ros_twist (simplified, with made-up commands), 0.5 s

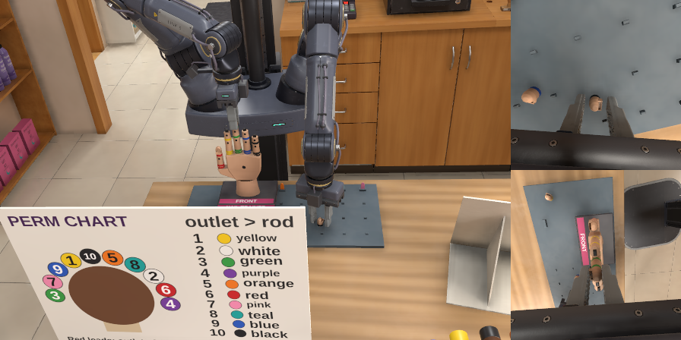R 410 -53 1057, 0 0 -100, -99 11 0, 16. L 544 150 828, 0 0 -100, 46 89 0, 29. Camera 1580 64 1737, -81 -5 -58, 0 100 -9

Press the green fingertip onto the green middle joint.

right_twist: {linear: {x: -0.001, y: 0.000, z: 0.000}, angular: {x: 0.00, y: -0.01, z: 0.00}}
right_gripper: {position: 0.029}
left_twist: {linear: {x: -0.001, y: -0.002, z: -0.001}, angular: {x: 0.00, y: 0.00, z: 0.00}}
left_gripper: {position: 0.000}
